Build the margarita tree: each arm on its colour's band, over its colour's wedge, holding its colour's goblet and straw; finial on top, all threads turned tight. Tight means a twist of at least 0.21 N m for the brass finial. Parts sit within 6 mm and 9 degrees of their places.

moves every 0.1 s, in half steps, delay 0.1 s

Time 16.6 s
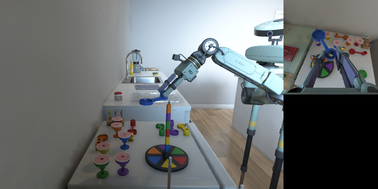C514 R523540425431571490485499599028e644542427

R513490448497520500500
R507504470497510500500
R504508488
R501504498
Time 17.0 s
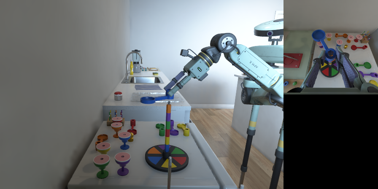C514 R526537412429571501501500600028e644544426

hold
hold
hold
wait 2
R497504500
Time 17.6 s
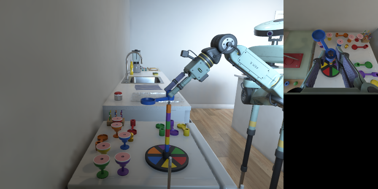C514 R527538412429571500501500600028e644544426

R497506500
R496512502502500501500
R496518502
R497526500
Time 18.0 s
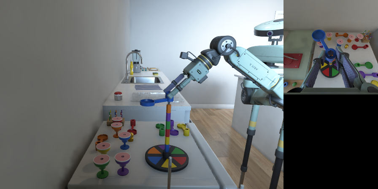C514 R526540413429571501501500600028e644545426

R498534499
R500554500
R500578500501500498500
R498594499
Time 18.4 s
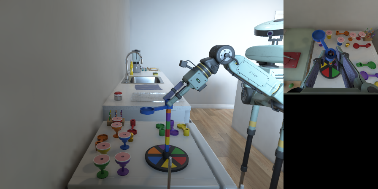C514 R526552412429571500500500600028e647552424

R500598500
R500600500
R500600500e516566492
R499598502
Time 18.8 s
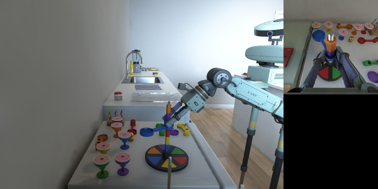C514 R526573412429571501500499600028e651566421

R499598502
R499586502
R500570500
R500546500
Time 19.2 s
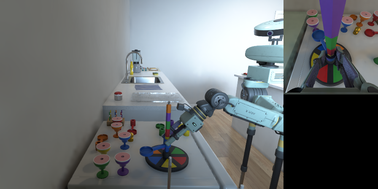C514 R526590412429571501500499600028e654575421

R499522502500500500517
hold
hold
hold
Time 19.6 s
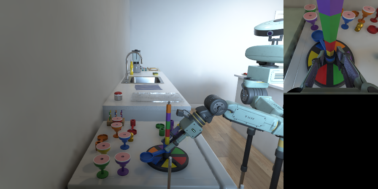C514 R525594413429571501500499600041e654578422

hold
R501500498
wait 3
R502498501
R506494499
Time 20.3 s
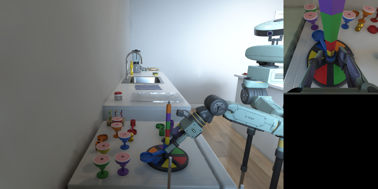C514 R526594413429571501500499600045e655578422

R517482500
R529472501
R539462504500504500500
R544460514500512500500
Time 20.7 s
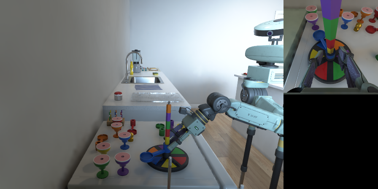C514 R530590413429571501501499600045e659576421

R543468529500526500500
R537482544500538500500
R532494558500550500500
R529500565500558500500
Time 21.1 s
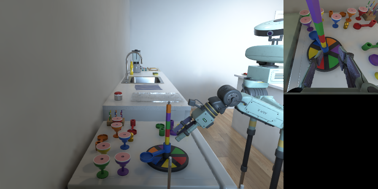C514 R539584420431570515521500598045e664578421

R530502571501562498500
R529502573501562498500
R529504573500562500500
R529504573500562500500
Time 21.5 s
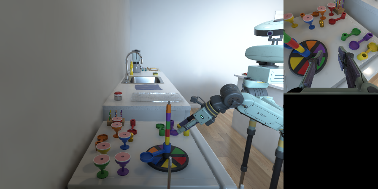C514 R546584435444571544562500579045e659580421

R529502570501562498500
R530502571501564498500
R532504569500562500500
R531506567500560500500
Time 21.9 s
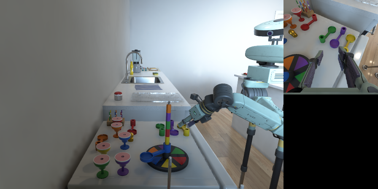C514 R552585450469571563590500544045e651581423

R529508560500554500500
R523514551501544498500e472484505
R514518532501528498500e487484501
R508518516500516500500
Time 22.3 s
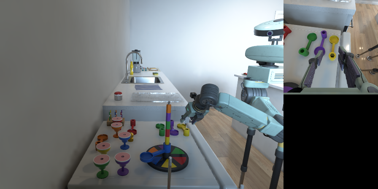C514 R558587461493571570600500509045e645579424

R503514507500508500500
R500510503
hold
hold
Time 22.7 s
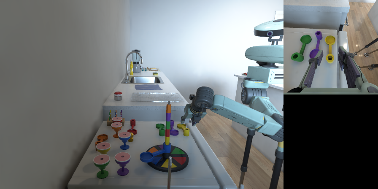C514 R558590463497571571600500504045e644580424

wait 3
R500506500
R498516499
R497532500
R497544500
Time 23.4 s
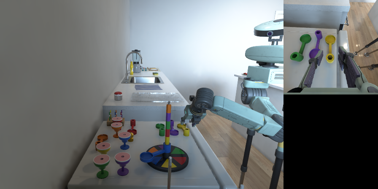C514 R558591463497571571600500504045e644581424

R498546499
R498540499
R500528500
R500514500
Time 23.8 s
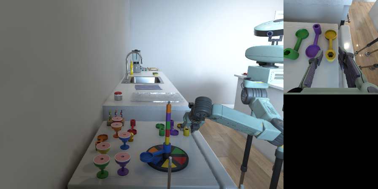C514 R558600463497571571600500504046e645586425

hold
hold
R500500500500500500473
hold
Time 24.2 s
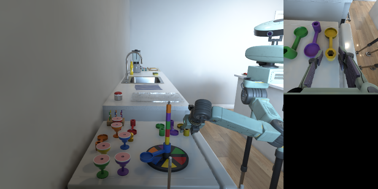C514 R558602463497571571600500504045e645587425

hold
hold
hold
hold
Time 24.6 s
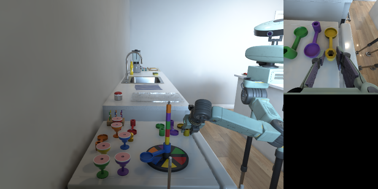C514 R558602463497571571600500504033e645587425

hold
hold
hold
hold
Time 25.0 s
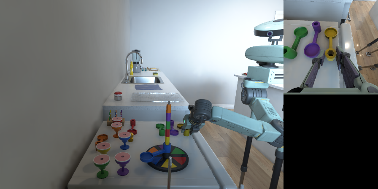C514 R558602463497571571600500504032e645587425

R500496500
R500490500
R500468500
R500446500
R496424499500496500500
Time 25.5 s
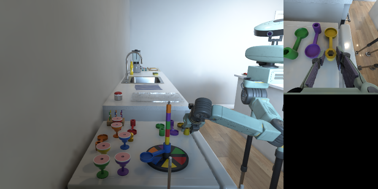C514 R558599463497571571600500504032e645585425

R490416500500490500500
R474420501500476500500
R456434503502462501500
R440452504502450501500
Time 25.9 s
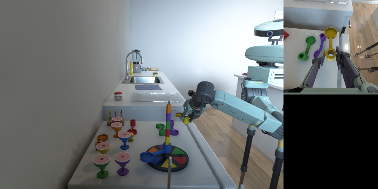C514 R554581463488571569599500517032e643574424

R432460503500440500500
R428464500500436500500
R426464501500434503500
R428466498500434503500
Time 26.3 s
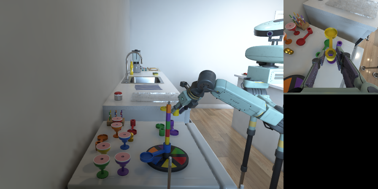C514 R539572463460571558582499557032e645567423

R431468493500432503500e507440500
R440470484500432500500
R450474474500434500500
R456476466499434502500
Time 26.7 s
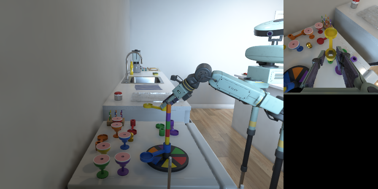C514 R525565461438571532545499589032e645553424

R463478459499434502500
R465478456499434502500
R467480454499434502500
R467480454499432502500e461450531
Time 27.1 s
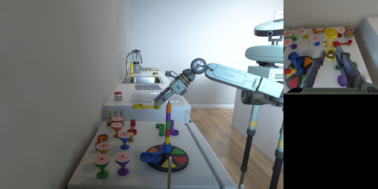C514 R517560453430571500499500600032e643538429

R468480455500432500500e441476531
R468480455500432500500e424492534
R469478453497432500500e418502539
R479476450497432500500e417498547
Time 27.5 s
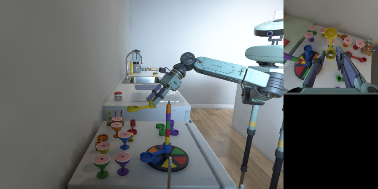C514 R511556445436571471458499591032e633535434

R490474449498434499500e431484552
R512462442498434499500
R535450434498434499500
R550446430497436500500
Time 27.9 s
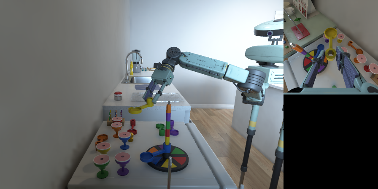C514 R510548432461571442417500555032e617530446

R557444428497434500500
R553454437498442499500
R546468447500452500500
R531488463498468499500
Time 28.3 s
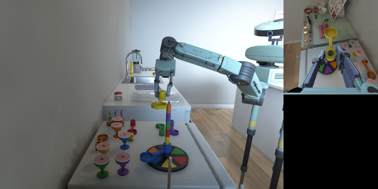C514 R521538418490571430401500513032e611525455

R517502480498482499500
R507506493498492499500
R502506497
hold
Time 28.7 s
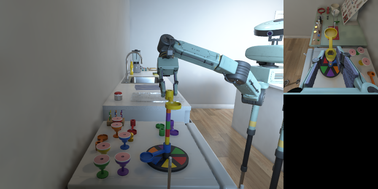C514 R524537414499571429400500501032e610525456

hold
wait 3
R500502500
R500506500
R499514502
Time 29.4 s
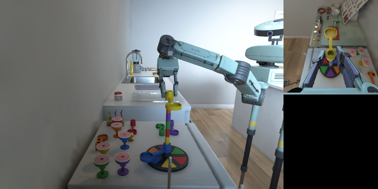C514 R524538414499571429400500501032e610526456

R500522503
R500530503
R500538500
R498560499
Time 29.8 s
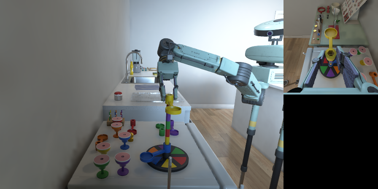C514 R524542414499570429400500501032e611527454

R500584500501500498500
R500598500
R500598500
R500598500
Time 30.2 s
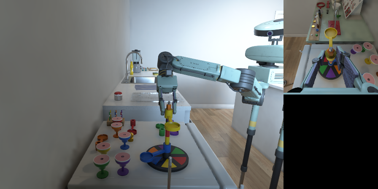C514 R524562414500571429400501501032e613536446

R500596500
R500586500
R500572500
R502544501
